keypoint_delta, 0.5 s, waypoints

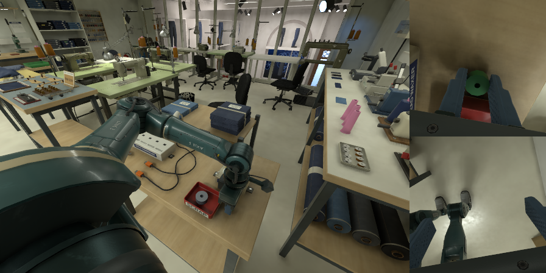R 480 319 -51, 0 100 0, 74 0 -67, 110. L 83 479 293, -2 100 0, -51 -1 -86, 27. Base. Head 42 35. Camera 500, 0 57 82, 100 0 0

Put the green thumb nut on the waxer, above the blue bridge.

R500500500 L506419541518501520483501478
